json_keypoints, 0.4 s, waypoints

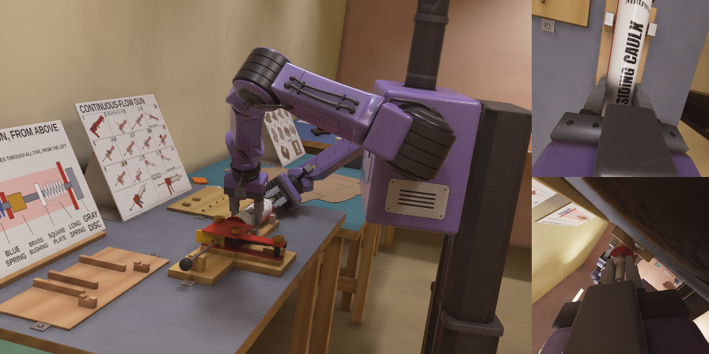R 345 -398 42, 35 92 -16, -65 12 -75, 21. L 379 -208 51, -7 -40 -91, -98 18 0, 49. Base. Camera 228 1367 492, 7 -98 -21, -99 -10 12
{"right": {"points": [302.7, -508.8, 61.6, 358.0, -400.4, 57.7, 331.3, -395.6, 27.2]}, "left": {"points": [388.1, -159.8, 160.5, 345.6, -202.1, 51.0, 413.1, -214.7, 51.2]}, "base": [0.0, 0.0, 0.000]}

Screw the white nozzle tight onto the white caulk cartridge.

{"right": {"points": [302.6, -507.8, 60.1, 356.1, -399.0, 54.2, 333.0, -394.8, 28.2]}, "left": {"points": [387.9, -159.6, 160.5, 347.5, -202.4, 51.1, 410.8, -214.1, 51.2]}}
